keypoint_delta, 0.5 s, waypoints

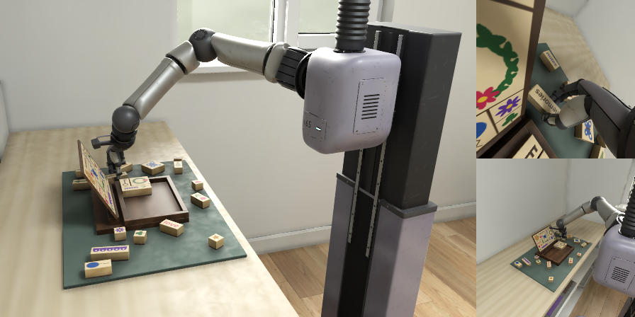R -330 542 1209, 5 99 -9, -51 10 85, 21, tips 13 22 104, 20 56 105, 6 56 105, -8 33 52. Base. Camera 580, 1 37 93, 100 -3 0

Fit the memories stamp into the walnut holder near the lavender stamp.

R526451499506501525506498487t501506499i499497499m500496499r500501498 B500500500
